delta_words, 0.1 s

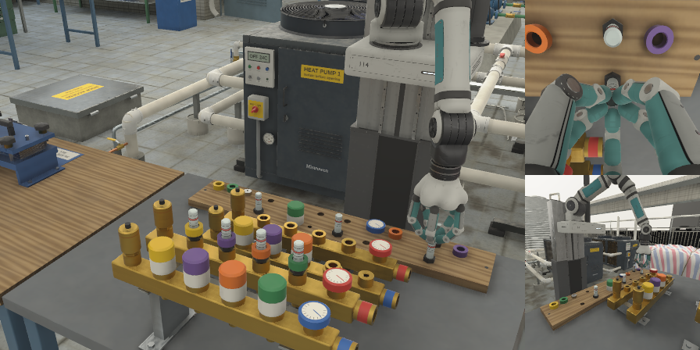R 369 628 942, 0 100 0, 13 0 -99, 13, tips 0 -16 143, 13 -4 142, 8 11 142, -8 11 142, -13 -4 142. Base. Camera 712, 0 45 89, 100 0 0

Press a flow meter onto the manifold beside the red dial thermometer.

R down 23 near 1 tipaway 0 open 4t500496502i504498502m502503502r498503502l496499502 B500500500
